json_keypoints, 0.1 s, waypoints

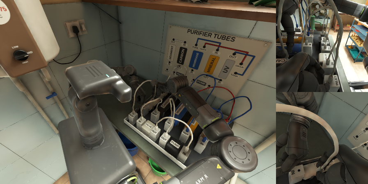R 426 147 1065, -18 19 -97, 50 86 8, 6, tips 15 37 124, 24 57 125, 7 58 125, -10 43 56, -22 42 50. L 304 180 1023, -56 -29 -78, -47 88 0, 14, tips 15 -26 125, 15 -67 126, 6 -44 74, -10 -40 66, -21 -39 59. Base. Camera 28 -249 1569, 43 63 -65, 82 -57 0
{"right": {"points": [447.4, 123.6, 1180.7, 419.7, 135.4, 1063.9, 432.5, 157.7, 1065.9], "thumb": [14.6, 36.6, 123.7], "index": [24.0, 56.5, 125.0], "middle": [6.5, 58.3, 125.3], "ring": [-9.9, 42.7, 55.5], "little": [-21.9, 41.9, 50.4]}, "left": {"points": [370.6, 214.7, 1116.8, 295.9, 194.5, 1023.5, 311.7, 164.5, 1023.5], "thumb": [15.0, -26.5, 124.9], "index": [15.4, -67.0, 125.6], "middle": [6.3, -43.7, 74.1], "ring": [-9.9, -40.3, 66.1], "little": [-21.1, -38.9, 59.4]}, "base": [0.0, 0.0, 0.000]}

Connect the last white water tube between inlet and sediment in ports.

{"right": {"points": [445.3, 124.8, 1182.3, 418.8, 139.0, 1065.7, 428.7, 156.3, 1067.3], "thumb": [17.1, 53.5, 117.7], "index": [22.2, 49.0, 122.2], "middle": [5.4, 49.1, 121.2], "ring": [-10.1, 42.5, 55.7], "little": [-21.4, 41.5, 50.8]}, "left": {"points": [380.8, 258.2, 1148.1, 306.1, 238.2, 1054.7, 322.0, 208.0, 1054.7], "thumb": [14.9, -26.5, 124.9], "index": [16.0, -67.1, 125.5], "middle": [6.2, -43.8, 74.2], "ring": [-9.9, -40.6, 65.3], "little": [-20.9, -39.7, 58.6]}, "base": [0.4, 0.7, 0.000]}
